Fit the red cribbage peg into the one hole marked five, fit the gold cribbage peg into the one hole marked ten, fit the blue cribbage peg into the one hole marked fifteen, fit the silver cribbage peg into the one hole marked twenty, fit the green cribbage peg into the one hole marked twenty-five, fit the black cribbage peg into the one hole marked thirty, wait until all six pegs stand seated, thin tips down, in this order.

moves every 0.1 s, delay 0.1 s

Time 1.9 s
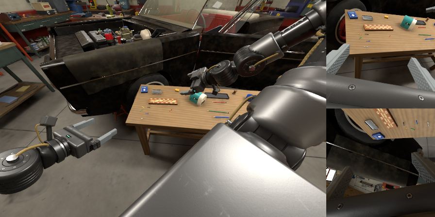C547 R532590379449562559459543420110e604496325 L443592312541541581590496456110e368594229

hold
R500502500 L500502500
R500508500e500508500 L500508500e500508500
R500517500e500517500 L500517500e500517500
R500525500e501525501 L500525500e500525499
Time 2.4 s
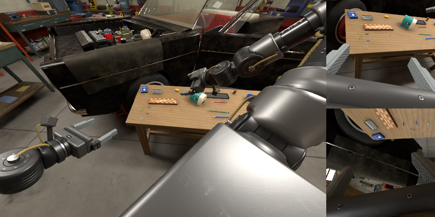C547 R532591379449562559459543420110e605497326 L443593312541541581590496456110e368594229

R500528500e502529503 L500528500e502529497
R500526500e502527503 L500526500e501527498
R500525500e501525502 L500525500e501526498
R500522500e500523500 L499522500e500523500
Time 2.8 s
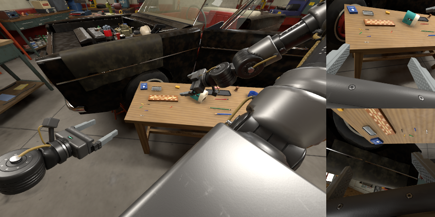C547 R532592379449563559459543420110e605497326 L443594312541541581590496456110e369595228

R500522499e500522499 L499523500e500522500
R500521500e500521499 L500522500e499521501
R500522500e499522500 L500522499e500522500
R500519500e498518497 L500518499e499518502
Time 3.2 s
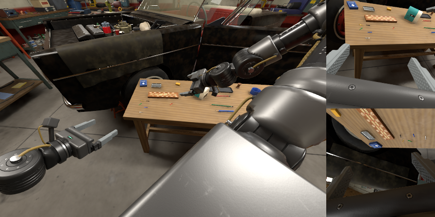C547 R532592379449562559459543420110e605498326 L443594312541541581590496456110e369596228

R500512499e496511495 L500511500e498511504
Re497504495
hold
hold
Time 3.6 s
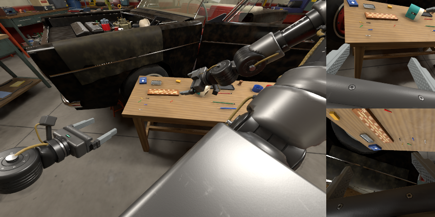C547 R532590379449562559459543420110e604496325 L443592313541541581590496456110e368593229

hold
L500501500
R499502503499499499460
R495508510497495495460
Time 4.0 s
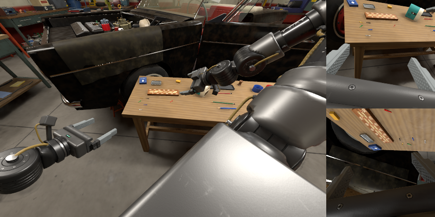C547 R532590379449563559459543419110e604496325 L443592312541541581590496456110e368593229

R491518520493489490460
R488533530487478483460
R486545536482470479460e445508550
R486553537480463479460e441524559
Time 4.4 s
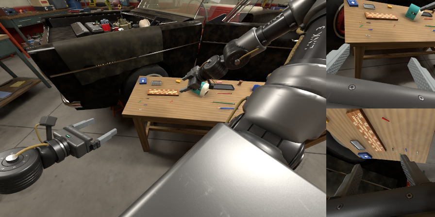C547 R527601390451579536489535407057e590497338 L443592312541541581590496456110e368593229

R487555534479462483460e446542560
R489554529479464488472e452556556
R491551525481468493500e450561550
R492544516486477497500e458553536
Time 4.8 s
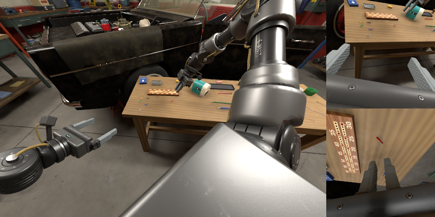C547 R522622401461591490539507408015e569515360 L443592312541541581590496456110e368593229

R493535507492487499500e473540522
R496521501497495499500
R499508500500498500500
hold
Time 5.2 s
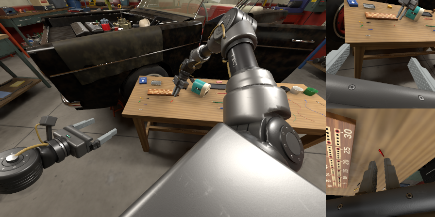C547 R520632403464591479550500414015e562526365 L443592312541541581590496456110e368593229

R501500500
hold
R498504498
R494513496
R490521493
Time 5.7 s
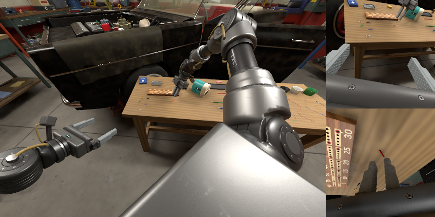C547 R520633403463591479550500413015e562527366 L443592312541541581590496456110e368594229

R489524493
R490520494
R495513497
R498507499
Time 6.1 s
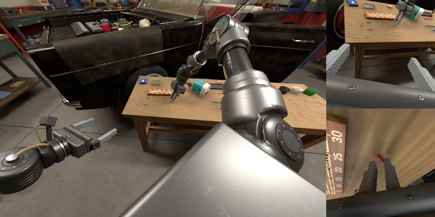C547 R516641401463591479550500413015e559532368 L443592312541541581590496456110e368593229

R500504500
R500503500
hold
hold
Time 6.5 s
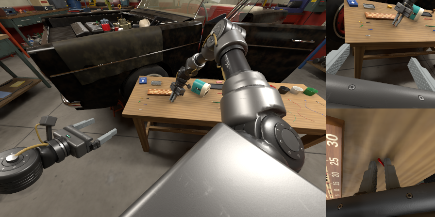C547 R516642401463591479550500413015e559533368 L443592312541541581590496456110e368594229

R500501500500500500485
hold
hold
hold
hold
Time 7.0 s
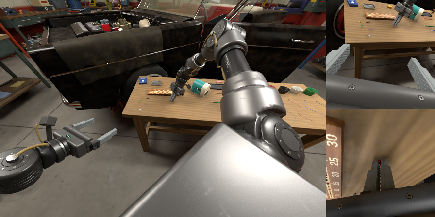C547 R516642401463591479550500413003e559533368 L443592312541541581590496456110e368594229

R500501500
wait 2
R502496501505505493500
R505491503510513487500e495473493
R511487505514527481500e502468490
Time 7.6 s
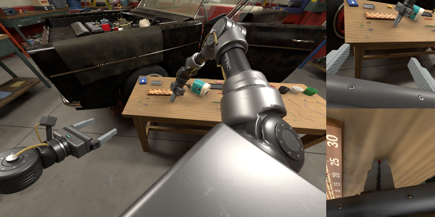C548 R517641401469594487544502410003e557528366 L443592312541541581590496456110e368594229

R520488506515539479500e505475491
R527490509514549482500
R530493512513555488500
R532495513513557496500
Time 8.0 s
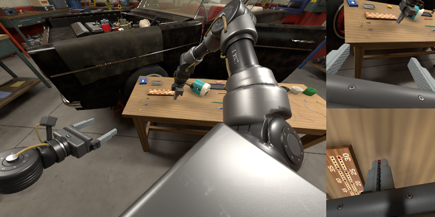C547 R526637404492599515488514402003e559520364 L443592312541541581590496456110e368594229

R533497512513558501500
R535498511512557505500
R535499511512557509500
R535500511512556512500
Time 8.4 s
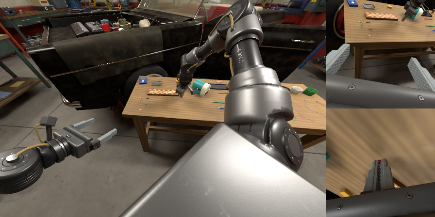C547 R539636409506595532423525441003e566522363 L443592312541541581590496456110e368594229

R536502509512555514500e524510498
R536505508511553516500e526512497
R533508506510549517500
R526512505508538514500
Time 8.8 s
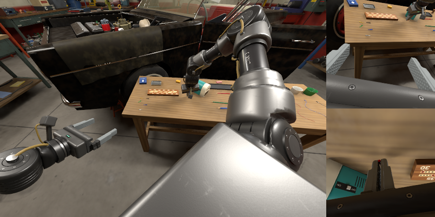C547 R552638412512591539401510509003e576526362 L443592312541541581590496456110e368594229

R518514503505526510500
R509512502502513505500
R503507501
hold
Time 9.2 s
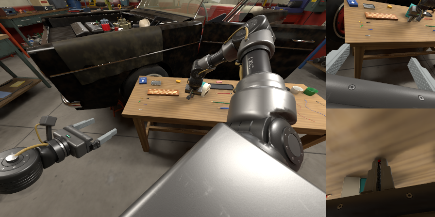C547 R557642413513591540405500532003e580531362 L443592312541541581590496456110e368593229

hold
hold
R500501499500500500515
R500501499500500500511
hold
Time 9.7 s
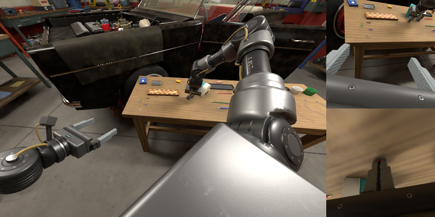C547 R557642413513591540405500532011e580531362 L443592312541541581590496456110e368594229

hold
hold
hold
hold
hold
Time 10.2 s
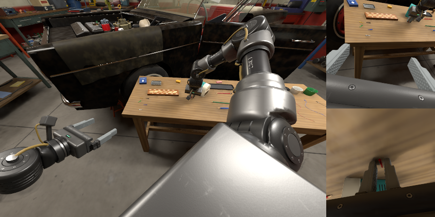C547 R557642413513591540405500532014e580531362 L443592312541541581590496456110e368594229

hold
R499491498502500499500
R498482494506500498500
R495474487515500494500
R493475481524501491500
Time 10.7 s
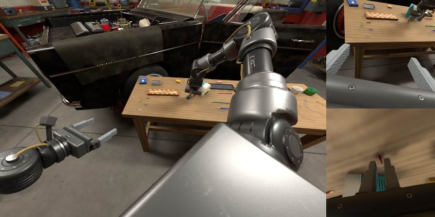C547 R556635410518584551405500533014e580528361 L443592312541541581590496456110e368594229

R493486485523500492500
R495499492517499495500
R499505498509500497500
hold
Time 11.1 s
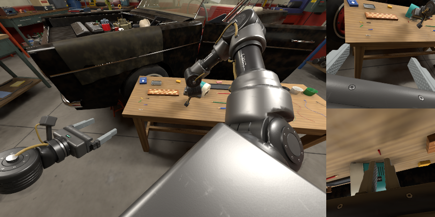C547 R555634407523571567405500533014e568528365 L443592312541541581590496456110e368593229

R500501500
hold
hold
R502506507
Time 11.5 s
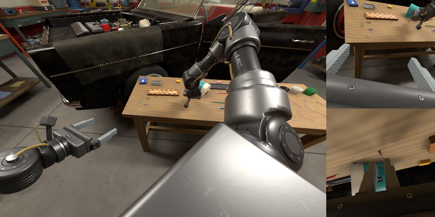C547 R555634407523571567406500533014e567528365 L443592312541541581590496456110e368593229

R505513513
R506517517
R505517515
R503512509
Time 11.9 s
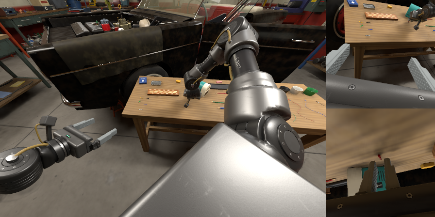C547 R557641413523571567406500533014e568533366 L443592312541541581590496456110e368593229

R501507503
R500502500
hold
hold
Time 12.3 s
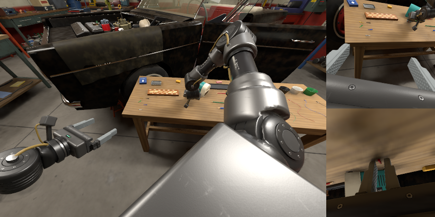C547 R557641413523570567406500533014e569534367 L443592312541541581590496456110e368594229

R500501499499500500485
hold
hold
hold
hold
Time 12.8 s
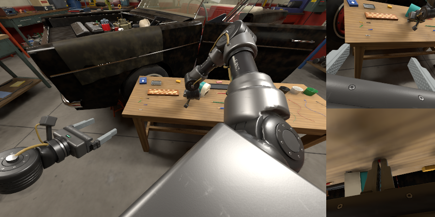C547 R557641413523571567405500533003e569534367 L443592312541541581590496456110e368594229

R501501500
R501501500500500500500
hold
hold
R500500500
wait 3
R500500500500500500515
R500500500500500500512
hold
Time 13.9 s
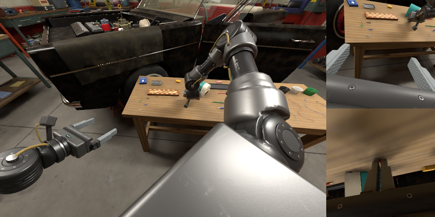C547 R557641413523571567406500533018e569534367 L443592312541541581590496456110e368593229

hold
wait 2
R500499500504500499500
R500498500507501498500
R499500499506501498500
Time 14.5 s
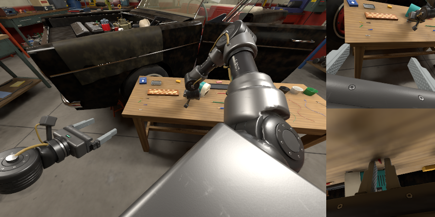C547 R557641413524568570406500533015e566535367 L443592312541541581590496456110e368593229

R499502500
R500502500
hold
hold
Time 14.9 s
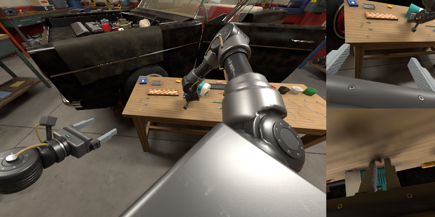C547 R557641413525565571406500534015e564536368 L443592312541541581590496456110e368594229

hold
R500501500500500500485
hold
hold
hold
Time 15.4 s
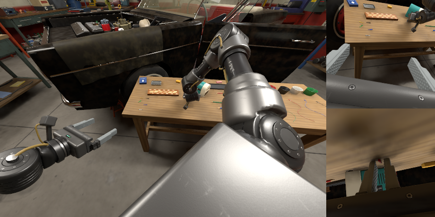C547 R556641413526565571406500534004e564536368 L443592312541541581590496456110e368594229

R500501501
hold
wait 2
R495491502500502505500
R487482503500506512500
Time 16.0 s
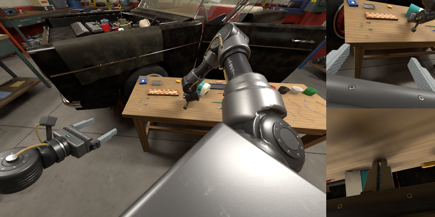C547 R556641413525566571406499534003e565536368 L443592312541541581590496456110e368593229

R470476505500514526500
R456478507500522537500
R446483509499527544500
R442487510497529547500
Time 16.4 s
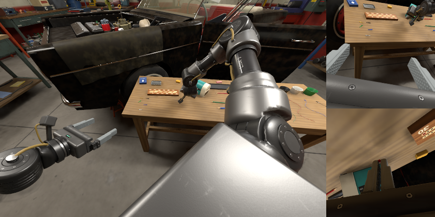C547 R544633415514573567421467552003e571531365 L443592312541541581590496456110e368594229

R440490509494531548500
R440491509491532547500e496500501
R439493508489532545500e484496503
R436495508487533545500e480497504
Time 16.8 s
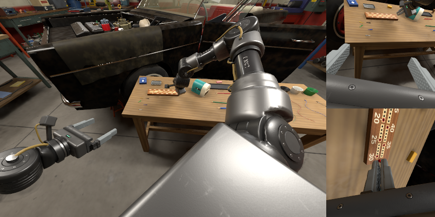C547 R518629419490581558489441580003e570531365 L443592312541541581590496456110e368593229

R436497507484533544500e479502505
R437498508481533542500e478507506
R438501508479531540500e476511507
R442504507479529536500e470508506
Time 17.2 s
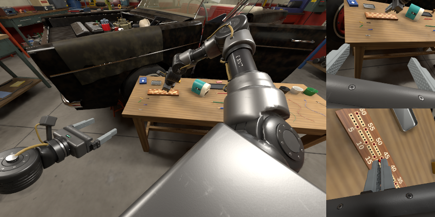C547 R494628422468582548552473581003e561533368 L443592312541541581590496456110e368593229

R458511504484521526500e464502504
R474515502490513516500e460495501
R489513501496506507500e472497500
Re486497499
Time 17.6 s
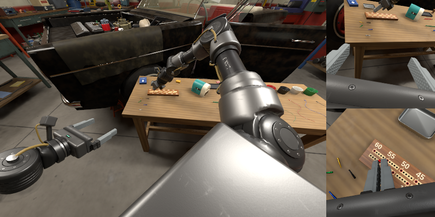C547 R482633423457579543571500570003e548532368 L443592312541541581590496456110e368594229

hold
hold
hold
R500501499
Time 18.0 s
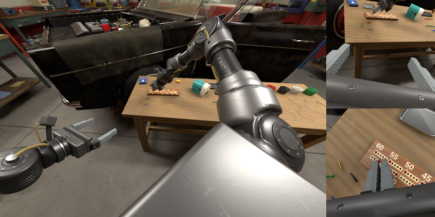C547 R482633424456579543572501570003e547532368 L443592312541541581590496456110e368593229

R500502499
R501503499e497500500
R501503500e494499500
R500503500e493498499
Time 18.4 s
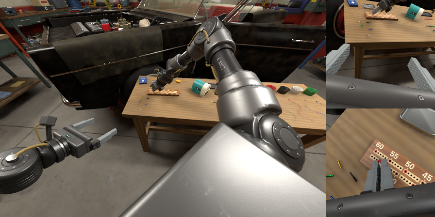C547 R482634423457579543572501570003e546532368 L443592312541541581590496456110e368594229

R499502500e493498499
R500503500e492498499
R500503500e491497499
R501504500e489498499
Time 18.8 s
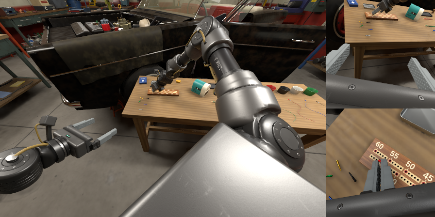C547 R482635423457579543572501570003e543531368 L443592312541541581590496456110e368594229

R501505499e488499499
R501504500e490499499
Re494499499
hold
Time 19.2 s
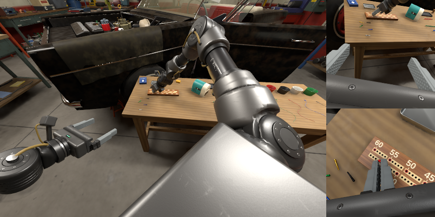C547 R482636423456579543572501570003e539530368 L443592312541541581590496456110e368593229

R500500499
R500500499
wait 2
R501500499
hold
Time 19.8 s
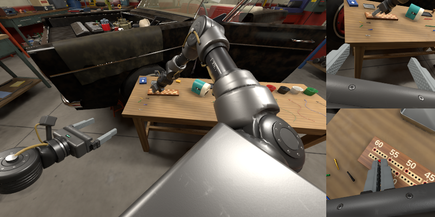C547 R482636423457579544572501570003e539530367 L443592312541541581590496456110e368593229

hold
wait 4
R501501500
hold
hold
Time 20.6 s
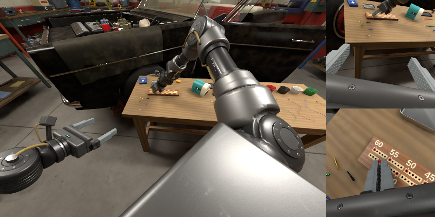C547 R482637423456579543572501570003e540530368 L443592312541541581590496456110e368593229

hold
hold
hold
R500500499500500500514
R500500499500500500511
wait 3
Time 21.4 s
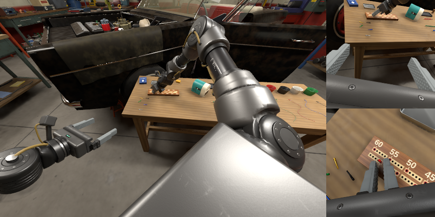C547 R482637423456579543572501570014e540530367 L443592312541541581590496456110e368593229

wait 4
R499488501e508494499
R499475501e518488498
R499462501e528484497
R500461500e528485496
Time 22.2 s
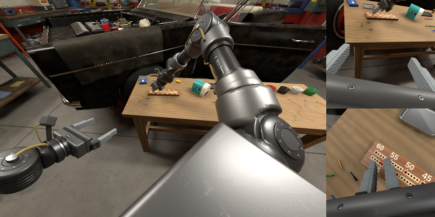C547 R482629423456579543572501570014e545527367 L443592312541541581590496456110e368594229

R500472500e519490497
hold
hold
R500500501
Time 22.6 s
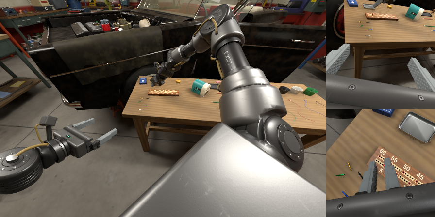C547 R482623423457579543571501570014e550525366 L443592312541541581590496456110e368594229

hold
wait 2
R501499500
R503498501499501501500
R508496503
